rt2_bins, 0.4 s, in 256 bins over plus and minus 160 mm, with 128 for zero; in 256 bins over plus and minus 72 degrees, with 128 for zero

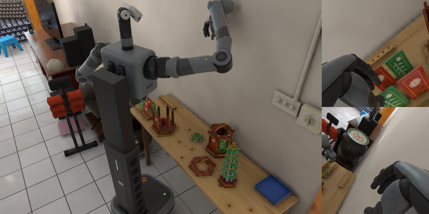R 520 -221 750, 1 -1 -100, 40 92 0, 38, tips 17 20 123, 26 74 125, 6 74 124, -13 40 67. L 385 293 149, 4 -2 -100, -95 31 -4, 20, tips 17 -29 124, 25 -65 124, 6 -65 124, -13 -40 67. Base. Camera -812 -994 1345, 60 54 -59, 65 -76 -4

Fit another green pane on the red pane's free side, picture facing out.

0 128 128 128 128 128 128 153 128 128 128 128 128 128 128 128 128 128 128 128 128 128 113 128 128 128 202 128 128 128 128 128 128 128 128 128 128 128 128 128 128 128
